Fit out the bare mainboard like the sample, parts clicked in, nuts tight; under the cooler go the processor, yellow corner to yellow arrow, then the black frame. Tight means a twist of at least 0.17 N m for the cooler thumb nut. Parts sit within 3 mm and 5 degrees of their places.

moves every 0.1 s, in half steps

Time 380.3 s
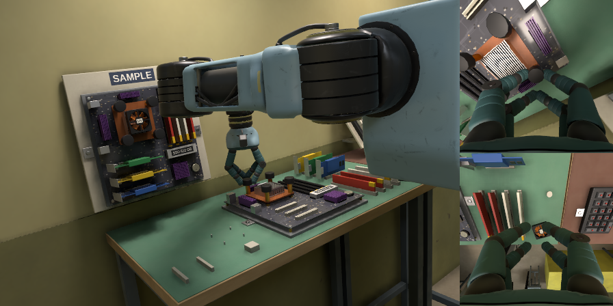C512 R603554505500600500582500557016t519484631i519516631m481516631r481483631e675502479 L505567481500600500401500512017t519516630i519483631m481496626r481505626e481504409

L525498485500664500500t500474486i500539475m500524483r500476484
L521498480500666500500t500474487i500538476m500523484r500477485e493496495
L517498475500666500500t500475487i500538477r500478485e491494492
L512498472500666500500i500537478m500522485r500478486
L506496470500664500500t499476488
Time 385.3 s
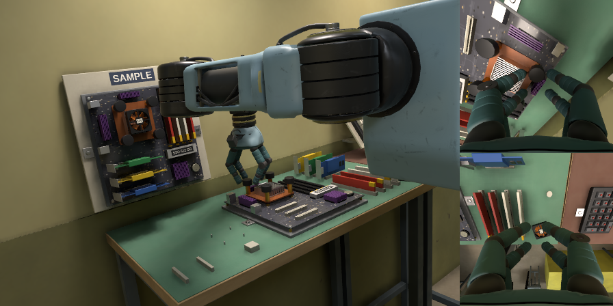C512 R603554505500600500582500557016t519484631i519516631m481516631r481483631e675502479 L506567481500600500406500535030t519523631i519477631m481477631r481523631e482504409

L474500499500336500500e497496498
L475498495500334500500e496494492
L475498487501334498500
L479498485502342501500
L485498487502386501500
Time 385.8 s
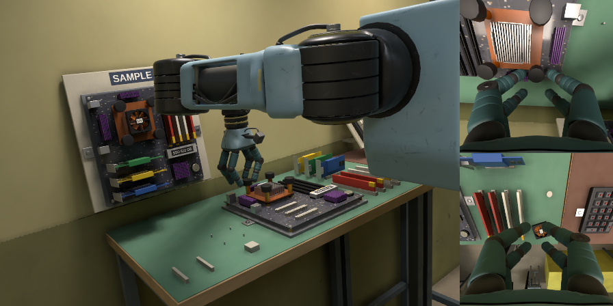C512 R603554505500600500582500557016t519484631i519516631m481516631r481483631e675502479 L501567480500600500427500432030t519523631i519477631m481477631r481523631e480503407

L491498492500434500500
hold
hold
hold
hold
L499500497500504500500t500496500i500505500m500504500r500496500
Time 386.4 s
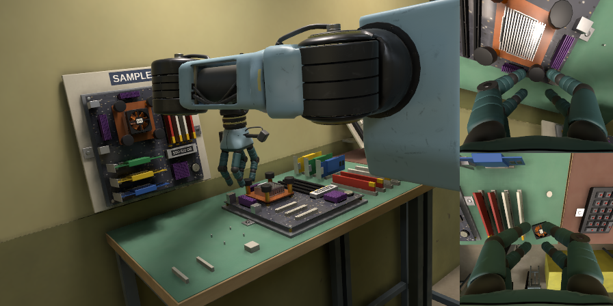C512 R603554505500600500582500557016t519484631i519516631m481516631r481483631e675502479 L500567480500600500441500419030t519523631i519477631m481477631r481523631e479503406

hold
L499500497500504500500t500496500i500505500m500504500r500496500
L501498498500510500500t500496500i500505500m500504500r500496500
L506498502500550500500t500501500i500499500m500504500r500496500
L513498506500596500500t499500500i500501499m500502500r500498500
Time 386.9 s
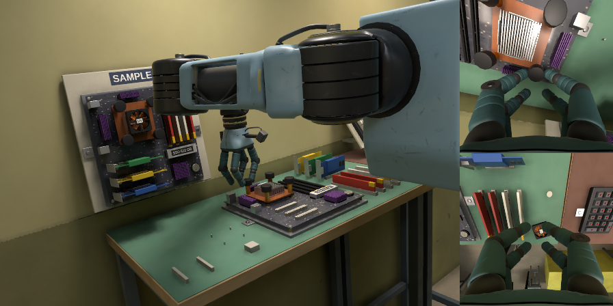C512 R603554505500600500582500557016t519484631i519516631m481516631r481483631e675502479 L501567480500600499431500428024t519519631i519480632m481483631r481517631e480503407

L519500508500634500500t500486494i500523490m500520491r500481491
L523500506500654500500t500472486i500541475m500537476r500463476
L523498501501660498500t500464477i500549460m500544462r500456462
L527498497501664498500t500466478m500534469r500466470
L526498491500664500500t500466479i500548461m500534470
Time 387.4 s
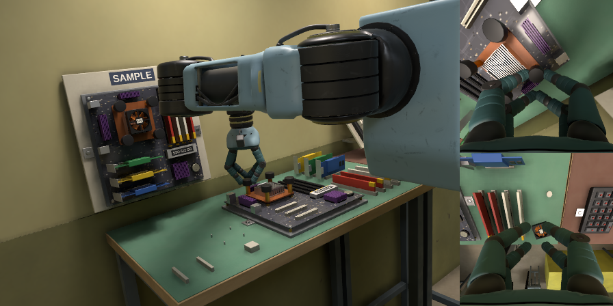C512 R603554505500600500582500557016t519484631i519516631m481516631r481483631e675502479 L505567481500600500403500523017t519516629i519483630m481495626r481505626e481504409

L525498485500666500500t500467480m500533471r500467472
L521498480500666500500i500547462
L517498475500666500500
L511498474500664500500
L506498470500664500500t499468481i500547463m500533472r500468473
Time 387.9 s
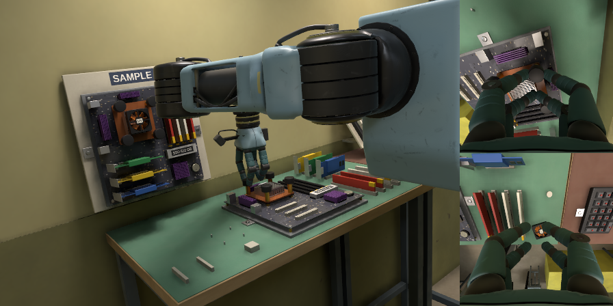C512 R603554505500600500582500557016t519484631i519516631m481516631r481483631e675502479 L509567478500600500479500598017t519517629i519483630m481495626r481505626e480504407

L500498471500664500500
L496498471500664500500e483496483
L489498473500664500500e485494480
L485498475500666500500
L480496479500666500500
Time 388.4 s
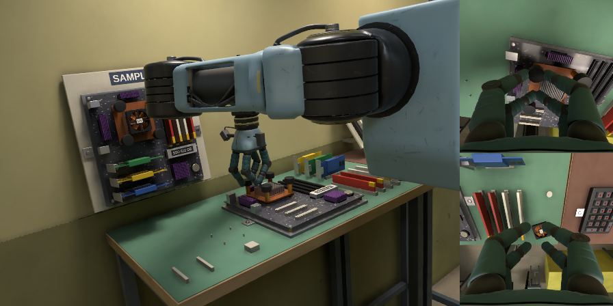C512 R603554505500600500582500557016t519484631i519516631m481516631r481483631e675502479 L507567473499600500579500561017t518517629i519483630m481495626r481505626e477504404

L477496484500666500500
L475496490500664500500
L473498496500664500500
L474498502500664500500
L475496507498666499500
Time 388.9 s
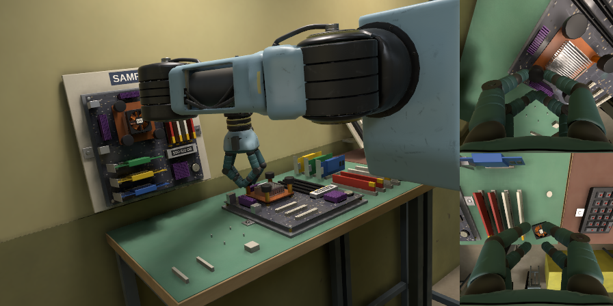C512 R603554505500600500582500557016t519484631i519516631m481516631r481483631e675502479 L502567473499600500590501456017t518517629i519483630m481495626r481505626e475504401

L479496512498666499500i500546463m500532473
L483496515500666500500
L489498519500664500500
L494496520500656500500
L495496514500616500500
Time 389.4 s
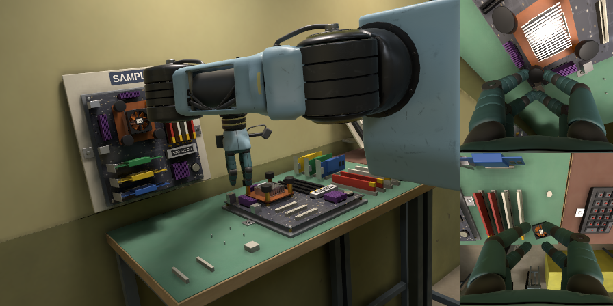C512 R603554505500600500582500557016t519484631i519516631m481516631r481483631e675502479 L500567477500600500501500400017t518517629i519483630m481495626r481505626e477505403

hold
hold
hold
hold
hold
L498496496500498500500t500483493i500528486m500518489r500482489
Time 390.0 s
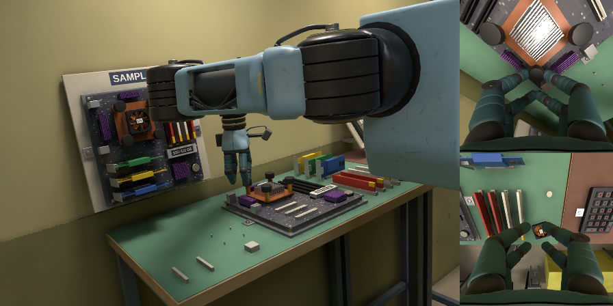C512 R603554505500600500582500557016t519484631i519516631m481516631r481483631e675502479 L500567478500600500481500402017t518517629i519483630m481495626r481505626e478505404

L498496496500488500500t500499500i500499500m500499500r500499500
L498496489500448500500t500502500i500498500m500498500r500502500
L498498482500402500500t500504500i500496500m500496500r500504500e493492493
L503498475500364500500
L508500474501346498500
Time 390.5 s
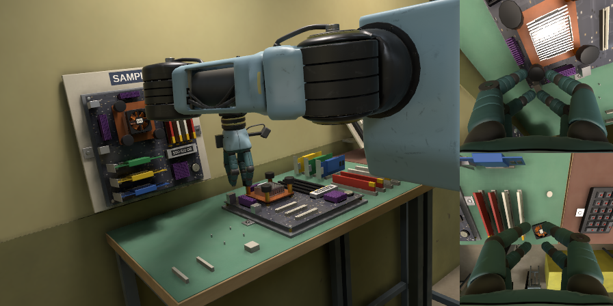C512 R603554505500600500582500557016t519484631i519516631m481516631r481483631e675502479 L500567475499600500532500405026t518521630i519479631m481491627r481509626e477504403

L515500474501338498500m500492502r500507502
L518500478501336498500i500499500m500490503r500510503
L521500483500334500500t500501501i500499500m500489504r500511504
L522500489500334500500m500492503r500509503
L526498494500334500500t501501501m500495502
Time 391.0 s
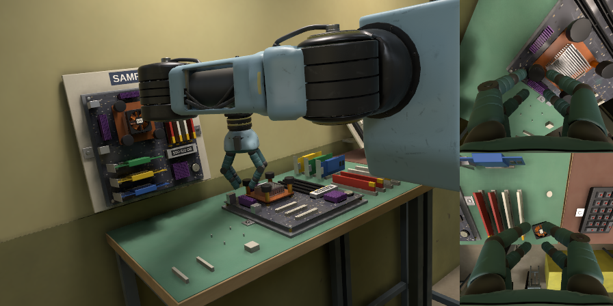C512 R603554505500600500582500557016t519484631i519516631m481516631r481483631e675502479 L504567472500600500599500487029t518522631i519478631m481480630r481520630e475504401

L527498499500334500500i500499500m500497501
L525498505501336498500e512498518
L522500510501336498500r500502500e514496522
L516500516500336500500m500499500e517496521
L514500519500334500500e518498522
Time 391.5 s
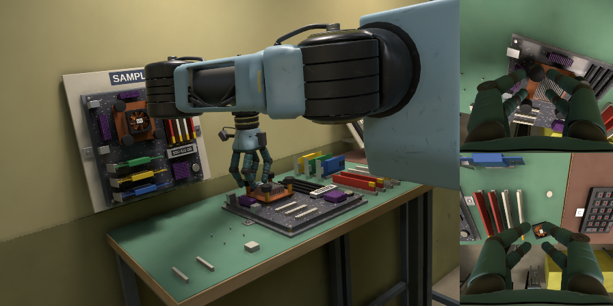C512 R603554505500600500582500557016t519484631i519516631m481516631r481483631e675502479 L508567474500600500555500583030t519523631i519477631m481478631r481523631e477504404

L508498523500334500500
L503498524502334501500
L497498522502336501500
L492498522502336501500
L485498519500336500500
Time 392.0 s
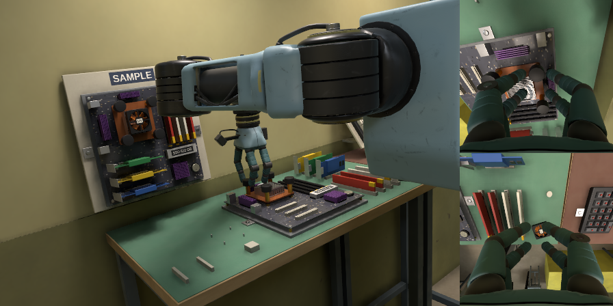C512 R603554505500600500582500557016t519484631i519516631m481516631r481483631e675502479 L508567479500600500448500586030t519523631i519477631m481477631r481523631e481504408

L481498516500334500500
L479500510500334500500
L477500506502334501500
L474500499502336501500
L473498493502336501500e491494492
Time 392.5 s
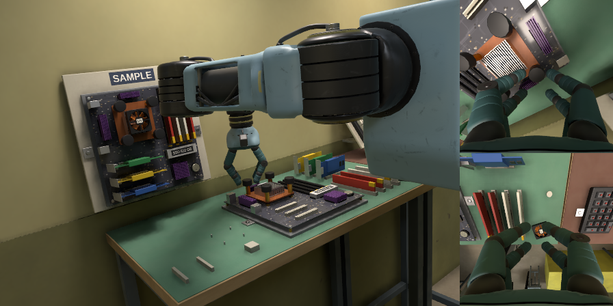C512 R603554505500600500582500557016t519484631i519516631m481516631r481483631e675502479 L504567481500600500400500490030t519523631i519477631m481477631r481523631e482504409

L475498487500336500500e489494488
L479498485501344498500e487494486
L485500487501384498500e491498492
hold
L496498495500472500500
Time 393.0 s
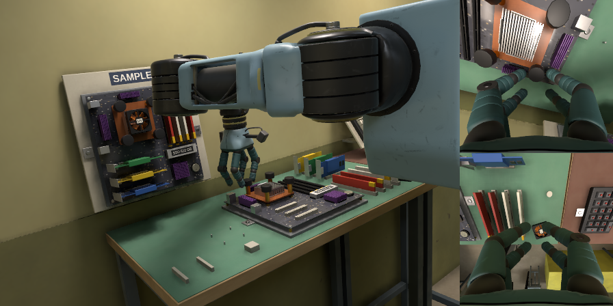C512 R603554505500600500582500557016t519484631i519516631m481516631r481483631e675501479 L501567480500600500440500420030t519523631i519477631m481477631r481523631e479503406

hold
hold
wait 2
L499500497500504500500t500495500i500504500m500505500r500496500
L499500497500506500500
Lt500495500i500504500m500505500
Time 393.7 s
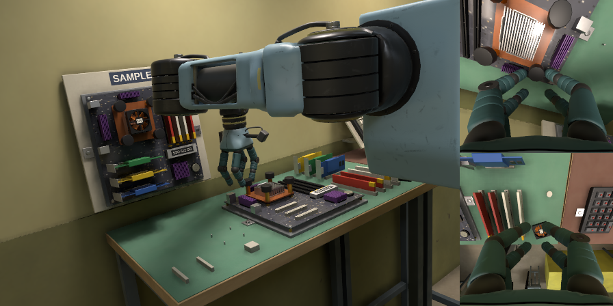C512 R603554505500600500582500557016t519484631i519516631m481516631r481483631e675501479 L500567480500600500440500420024t519519631i519479631m481480631r481521631e479503406

L501498498500510500500t499500500i500504500m500505500r500496500
L506498502500546500500i500500501
L513498506500590500500r500496501
L519500508500626500500r500496501
L522500508500646500500t500485495i500523491m500520491r500481492
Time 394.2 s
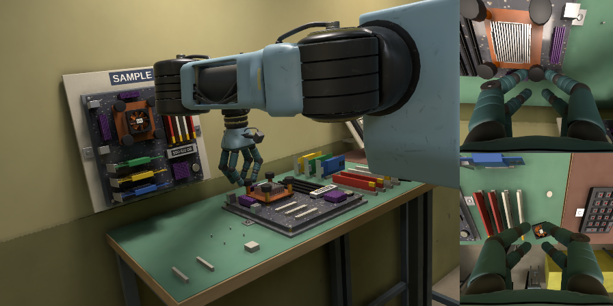C512 R603554505500600500582500557016t519484631i519516631m481516631r481483631e675501479 L502567481500600499415500447024t518520631i519480632m481485631r481516631e481503408

L522500503500652500500t501472486i500541475m500538475r500464476
L524498497501656498500t501466479i500547463m500542464r500459465
L525498493501656498500t500470483i500543469m500530476r500470477
L524498487501656498500t500473486i500540474m500527480r500474481
L521498483502656501500t499475487i500538475m500525482r500475483
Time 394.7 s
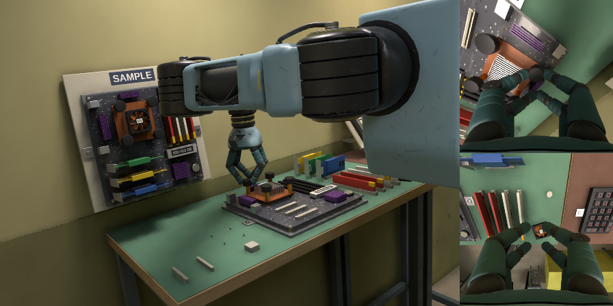C512 R603554505500600500582500557016t519484631i519516631m481516631r481483631e675501479 L506567481500600500412500547018t519516630i519483631m481496626r481506627e481504409

L518498478502656501500t500476488i500537477m500524483r500476484
L513498475500658500500m500523484r500477485
L509498472500658500500i500536478r500478485
L503498471500656500500t500477489m500523485
L498498472500656500500i500535479m500522485
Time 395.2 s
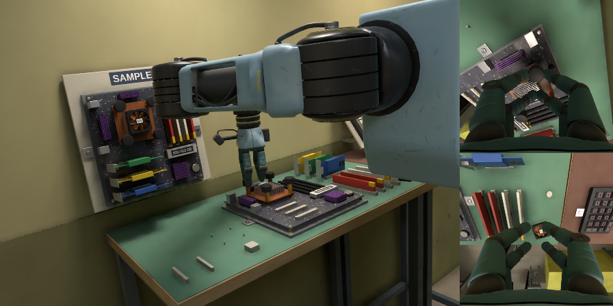C512 R603554505500600500582500557016t519484631i519516631m481516631r481483631e675501479 L509567477500600500499500600018t519517630i519483631m481496626r481506627e479504406

L492498473500656500500
L488498475500656500500
L483498479500656500500
L479498481500656500500
L476498486500656500500i501535479r500479486
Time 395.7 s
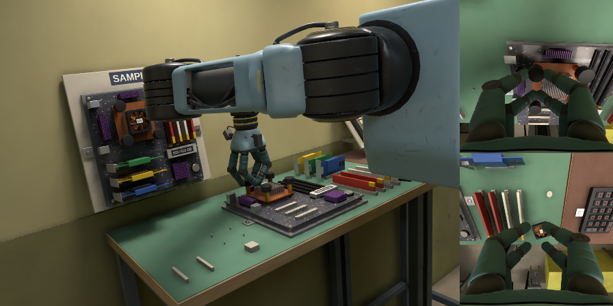C512 R603554505500600500582500557016t519484631i519516631m481516631r481483631e675501479 L507567473500600500587500549018t519517630i519483631m481496627r481506627e476504403

L475498490500656500500e491494492
L475498497500658500500
L474496502500658500500
L477496508500658500500t499478489i501535479
L479498512500656500500i501535479
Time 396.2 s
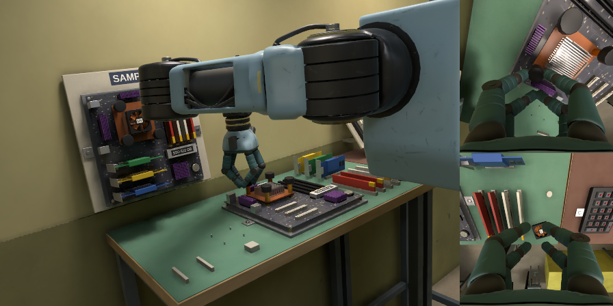C512 R603554505500600500582500557016t519484631i519516631m481516631r481483631e675502479 L502567473500600499585500447018t519517630i519483631m481496627r481506627e475504401

L484498516500656500500i501535479
L489498516501650498500t499477489i502535479
L492498512501610498500i502536478m500523484r500478485
L495496507501564498500i502536478
Li502536478
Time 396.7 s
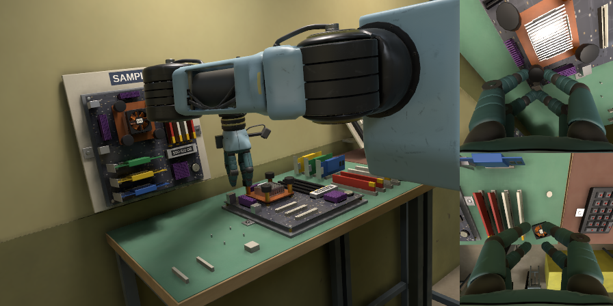C512 R603554505500600500582500557016t519484631i519516631m481516631r481483631e675502479 L500567476500600500515500401018t519517630i519483631m481496627r481506627e477505403

Li502536478
Li502535479m500523485
Li502535479
Lt500488495i501520491m500512493r500488493
L498496496500498500500t500501500i500501500m500500499r500501500
L500498493500476500500t500502500i500498500m500498500r500502500
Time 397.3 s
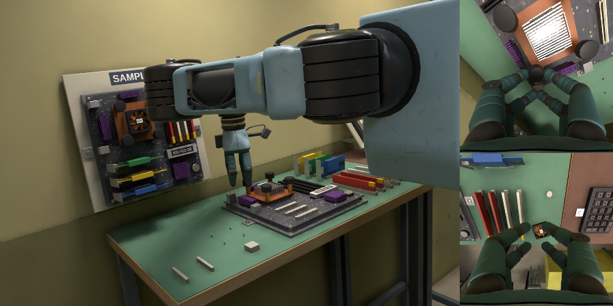C512 R603554505500600500582500557016t519484631i519516631m481516631r481483631e675502479 L500567476500600500512500401021t519518630i519482631m481495627r481508627e477505403

L502498487500440500500t499504500i500496500m500496500r500504500
L505498482500404500500t499505500i500495499m500490501r500509501
L509498480500380500500t500505501m500487503r500511503
L512500479500370500500t500501501i500498500m500488504r500510503e492494490
L517500483500366500500m500491502r500508502
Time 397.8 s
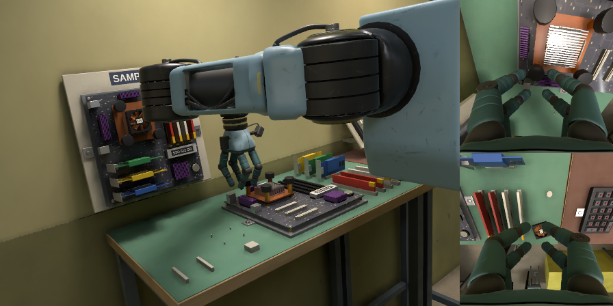C512 R603554505500600500582500557016t519484631i519516631m481516631r481483631e675502479 L501567473500600500572500430031t519523631i519477631m481482630r481519630e476505402

L517500485500366500500t500499500m500494502
L520500489500364500500r500503501
L522498493500364500500
L522498496500364500500
L518498498500386500500
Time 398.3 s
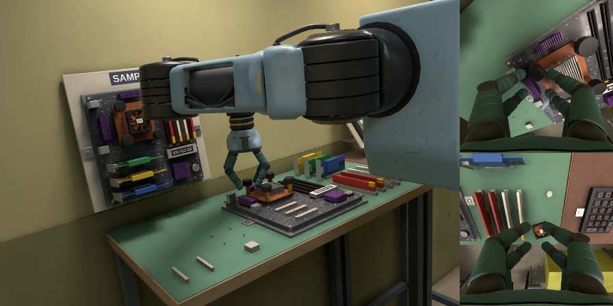C512 R603554505500600500582500557016t519484631i519516631m481516631r481483631e675502479 L505567472500600500599500515030t519523631i519477631m481477631r481523631e476504402

L511500498500426500500
L506500499
hold
hold
hold
Lt500495500i500505500m500505500r500495500
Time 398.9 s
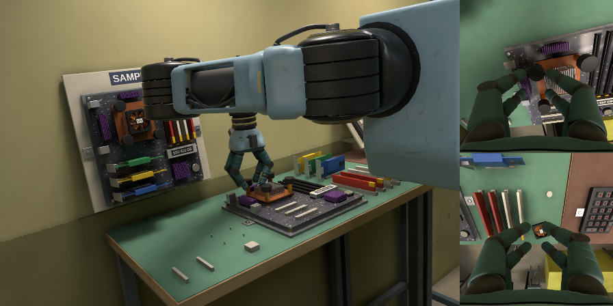C512 R603554505500600500582500557016t519484631i519516631m481516631r481483631e675502479 L506567472500600499593500538030t519523631i519477631m481477631r481523631e476504402

hold
Lt500495500i500505500m500505500r500495500
Li500505500m500505500r500495500
Lt500500499i500500499m500505500r500495500
Lm500505500r500495500
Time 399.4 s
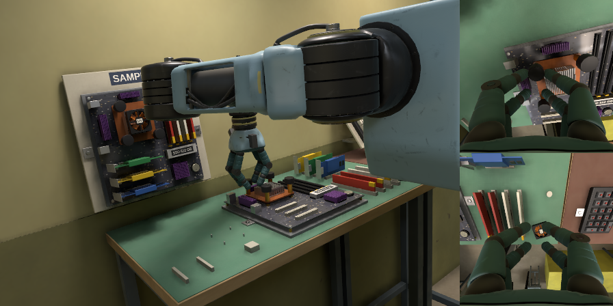C512 R603554505500600500582500557016t519484631i519516631m481516631r481483631e675502479 L506567472500600499593500538022t519519631i519481631m481484631r481516631e476504402

Lm500505500r500495500
Lm500505500r500495500
Lt500501501i500499501m500505500r500495500
Lm500505500r500495500
Lt500501500m500505500r500495500
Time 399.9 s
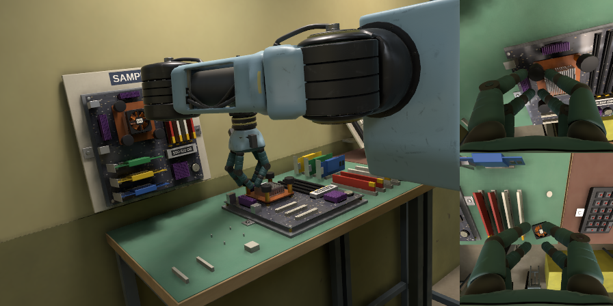C512 R603554505500600500582500557016t519484631i519516631m481516631r481483631e675502479 L506567472500600499593500538025t519520631i519479631m481491631r481509631e476504402

Lt500499500i500501500m500503500r500497500
Lt500484494i500523491m500520488r500480489
Lt500495500i500506500m500503500r500497500
Lt500496499i500506498m500507497r500493497
Lt500482492i500528486m500527483r500473483
Lt500469482i500544468m500542462r500458463
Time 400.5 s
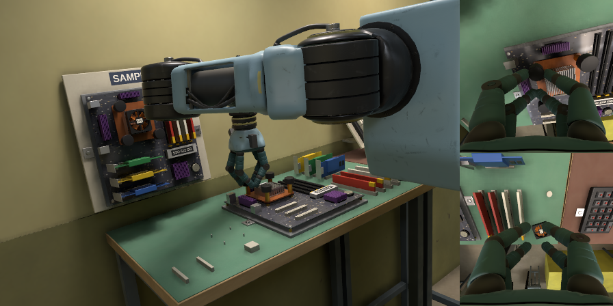C512 R603554505500600500582500557016t519484631i519516631m481516631r481483631e675502479 L506567472500600499593500538019t519517630i519482631m481495631r481505631e476504402

Lt500465477i500549459m500545453r500455453
L498498496502502501500i500548460
L495498497502524501500
L491498496500550500500t500467479
L486498495501572498500
L485498497501582498500
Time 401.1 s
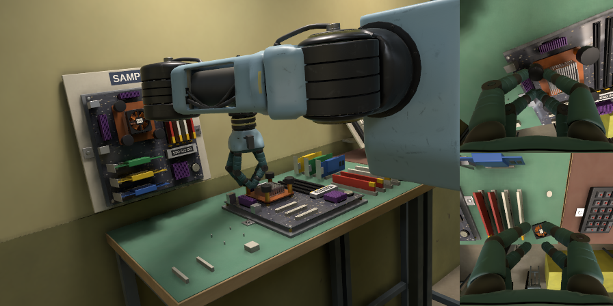C512 R603554505500600500582500557016t519484631i519516631m481516631r481483631e675502479 L505567472500600499598501519017t520516630i519483631m481496631r481504630e476504402

L485498497501586498500
L486498500500582500500
L488498499500562500500
hold
hold
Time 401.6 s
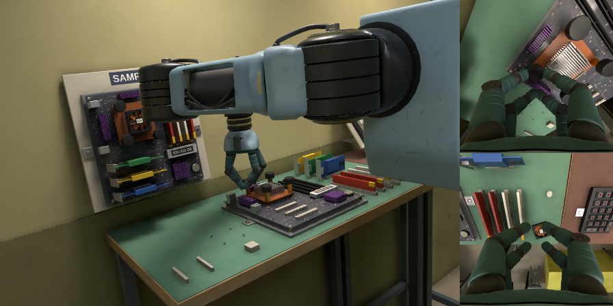C512 R603554505500600500582500557016t519484631i519516631m481516631r481483631e675502479 L503567472500600499596500472017t520516630i519483630m481496631r481504630e475504401

hold
hold
hold
R491500492 Lt499482492i500529485m500528481r500472481
R481504485 Lt499500500i500499500m500499500r500499500
R462510471 Lt500502500i500498500m500498500r500502500
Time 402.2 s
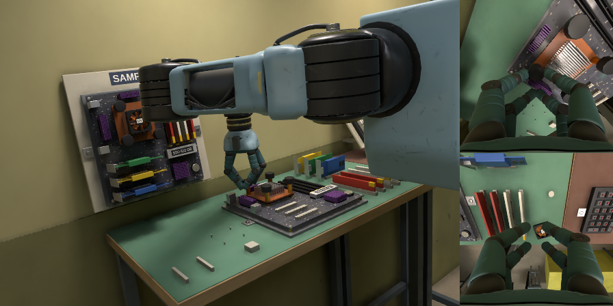C512 R601554504500600500582500557016t519484631i519516631m481516631r481483631e674502479 L503567472500600500596500470020t520518630i519482631m481494631r481506631e475504401

R445518457 Lt500504500i500496500m500496500r500504500
R422530441 L499498497t500509500i500491500m500486500r500515500
R405540430 Lt499511501i500491500m500484500r500517500
R399552425 L499492497t498506501i500496500m500486500
R403558426 L499484494t499499501i500501500
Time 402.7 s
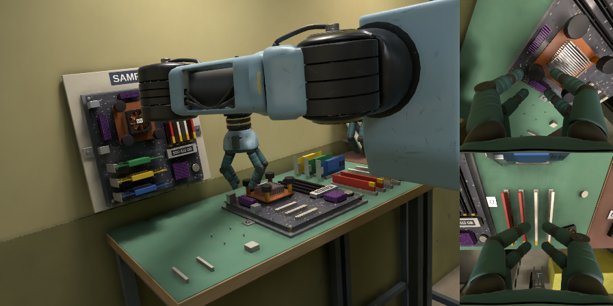C512 R585561493501600500582499557016t519484631i519516631m481516631r481483631e663502487 L503567472500600500595500470039t519528631i519473631m481478631r481522631e475504401

R416558435e411512541 L496470488t499496500
R433552446e425512531 L492460473
R455540464e448508520 L482450451r500501500
R473526476 L475444427
L465442403e457472412
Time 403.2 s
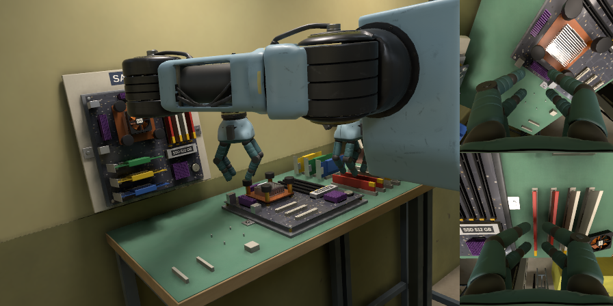C512 R574570485500600500582500557016t519484631i519516631m481516631r481483631e649504493 L500558465500600500595500470033t519524631i519475631m481476631r481524631e472501395

R495504494 L460444382e454472388
L454450369
L452456362
L450464358
L449470355
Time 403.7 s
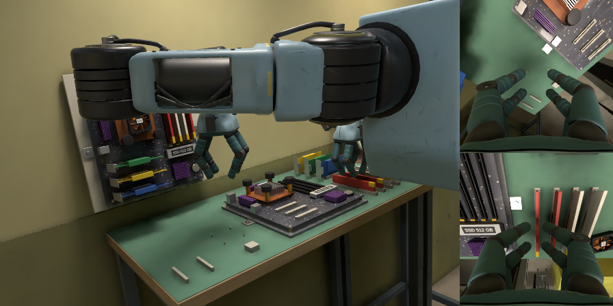C512 R573571485500600500582500557016t519484631i519516631m481516631r481483631e649504493 L490549440500600501595501470033t519524631i519476631m481476631r481524631e463497371

L449480355
L450488358
L453494371
L461498388
L473500416
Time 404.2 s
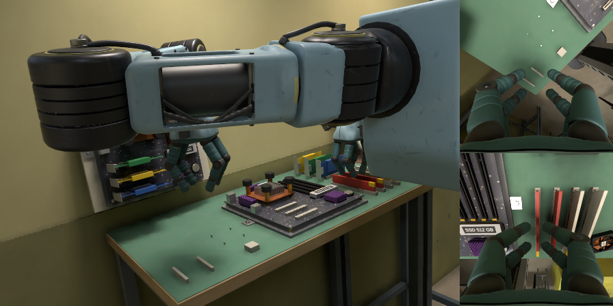C512 R573571484500600500582500557016t519484631i519516631m481516631r481483631e649504493 L481547414500600501595500470033t519524631i519476631m481476631r481524631e465500341

L482502441
hold
L496500485
R503500499
hold
hold
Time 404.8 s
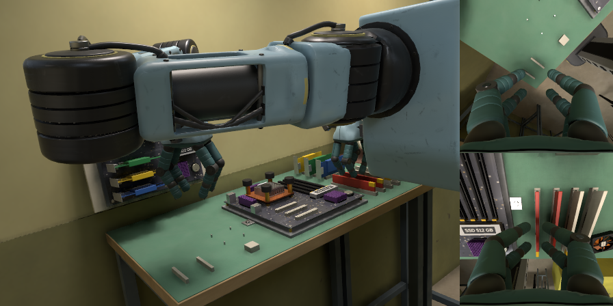C512 R573571485500600500582500557016t519484631i519516631m481516631r481483631e649504493 L479547409500600500595500470033t519524631i519476631m481476631r481524631e468502334

hold
hold
L503500499
R503500499 L504500501
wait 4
R502502501
R502504501
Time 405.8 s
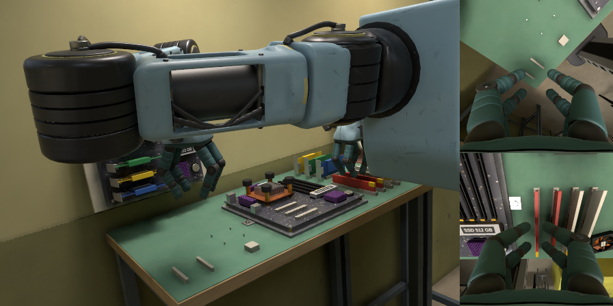C512 R574571485500600500582500557016t519484631i519516631m481516631r481483631e649504493 L479548409500600500595500470033t519524631i519476631m481476631r481524631e468502334

R502512501
R502516501
R502520501
R503522499
R503518499
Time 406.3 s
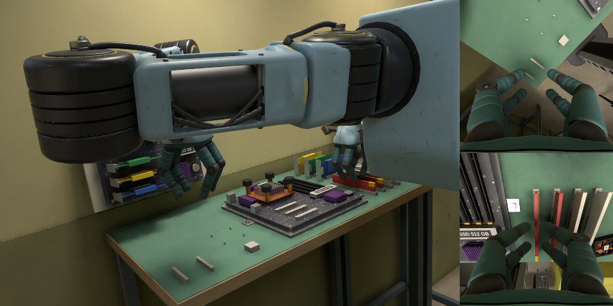C512 R574574485500600500582500557016t519484631i519516631m481516631r481483631e648505493 L479548409500600500595500470033t519524631i519476631m481476631r481524631e468502334

R503512499
hold
hold
hold
Rt500505500i500495500m500496500r500504500
hold
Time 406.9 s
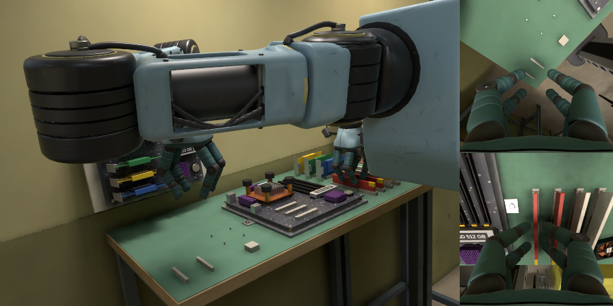C512 R574576485500600500582500557015t519485631i519516631m481516631r481484631e648506493 L479548409500600500595500470033t519524631i519476631m481476631r481524631e468502334

Rt500505500m500496500r500504500
Rt500505500i500495500m500496500r500504500
Rt500505500i500495500m500496500r500504500
Rt500505500i500495500m500496500r500504500
Rt500500499i500501500m500498500r500504500
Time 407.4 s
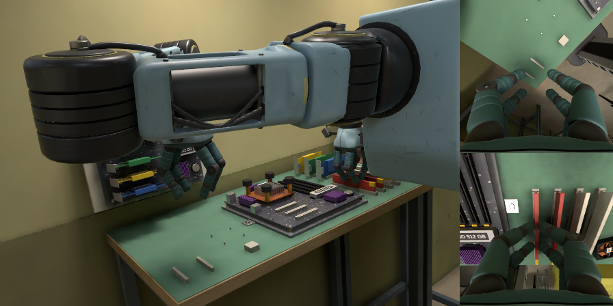C512 R574576485500600500582500557003t519491632i519510632m481511631r481490631e648506493 L479547409500600500595500470033t519524631i519476631m481476631r481524631e468502334

Rt500499499m500501500r500504500
Rt500505498i500493497m500494498r500504498
Rt500513495i500481492m500483492r500514493
Rt500519491i500472485m500474486r500523486
Rt500520490i500471483m500472484r500526484
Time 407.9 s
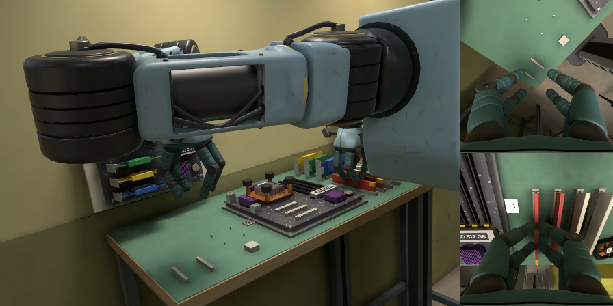C512 R574576485500600500582500557000t519493631i519509631m481509631r481493630e648506493 L479548409500600500595500470033t519524631i519476631m481476631r481524631e468502334

Rm500473484
R501494498
R501488498
R498476499
R494464498 L501498498
R477456499
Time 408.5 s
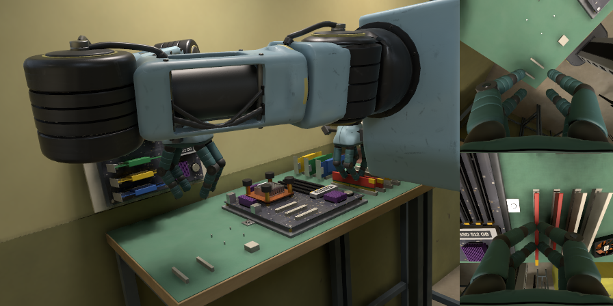C512 R573573485500600500582500557000t519493631i519509631m481509631r481493630e648505493 L479547409500600500595500470033t519524631i519476631m481476631r481524631e468502334

R455452498
R425454499
R399458498
R376468497
R365480494e362490502
